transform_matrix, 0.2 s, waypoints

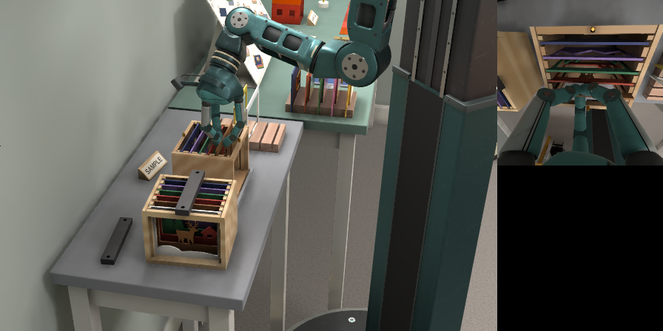R 316 -189 930, 5 8 -100, -94 -34 -7, 0, tips 0 -7 151, 6 3 152, -10 5 152. Base. Camera 897 1056 1673, -40 -76 -51, -89 46 0
matrix: 0.344 -0.938 0.049 0.316 -0.937 -0.339 0.084 -0.189 -0.062 -0.074 -0.995 0.930; gripper: 0.000; thumb: 0.000 -0.007 0.151; index: 0.006 0.003 0.152; middle: -0.010 0.005 0.152
base: 0.000 0.000 0.000

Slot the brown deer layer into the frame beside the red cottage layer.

matrix: 0.344 -0.938 0.050 0.316 -0.937 -0.339 0.082 -0.189 -0.060 -0.075 -0.995 0.929; gripper: 0.003; thumb: 0.000 0.006 0.143; index: -0.011 -0.007 0.140; middle: 0.009 -0.005 0.139
